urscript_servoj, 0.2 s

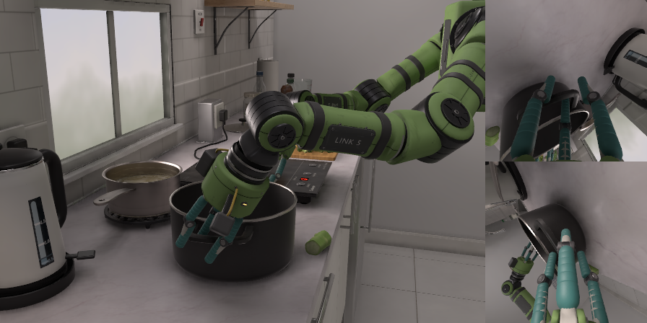R joints 50 -16 -61 59 -132 47 -121, 500 306 95, 24 76 -61, 8 -64 -76, 45. L joints 27 58 11 53 64 -79 -87, 496 634 100, 51 -8 -85, 67 66 34, 43. Torso joints 842. Camera 229 1280 422, 28 -92 -27, -96 -29 0
servoj([0.8690, -0.2859, -1.0677, 1.0376, -2.3017, 0.8116, -2.1148]) # right
rq_move(143) # right
servoj([0.4770, 1.0063, 0.1916, 0.9305, 1.1122, -1.3784, -1.5134]) # left
rq_move(148) # left
set_torso([0.842])

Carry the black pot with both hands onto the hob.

servoj([0.8854, -0.3174, -1.0811, 0.9659, -2.2759, 0.7757, -2.1386]) # right
rq_move(183) # right
servoj([0.5043, 0.9912, 0.1708, 0.8948, 1.1003, -1.3600, -1.5309]) # left
rq_move(183) # left
